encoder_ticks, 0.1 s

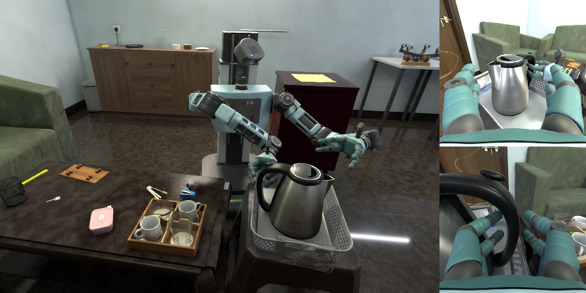R joints 109 -9 -125 80 -141 93 32, 628 -10 623, 91 -40 -11, -40 -91 0, 31, tips 18 -24 131, 19 24 131, -19 23 131, -19 -23 131. L joints 40 41 -5 80 117 -70 31, 602 256 707, 46 -89 0, -89 -46 0, 112, tips 19 66 131, 19 -66 131, -19 -66 131, -19 66 131. Torso joints 231. Base. Camera 1295 -216 1117, -88 8 -47, 8 100 2
3293,1951,624,2957,444,3109,2411,31,18,-24,131,19,24,131,-19,23,131,-19,-23,131,2506,2515,1996,2955,3383,1255,2405,112,19,66,131,19,-66,131,-19,-66,131,-19,66,131,231,0,0,2048

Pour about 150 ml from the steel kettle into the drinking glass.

3293,1951,624,2957,444,3110,2411,21,18,-19,131,19,19,131,-19,18,131,-19,-18,131,2506,2515,1997,2955,3383,1255,2405,112,19,66,131,19,-66,131,-19,-66,131,-19,66,131,231,0,0,2048
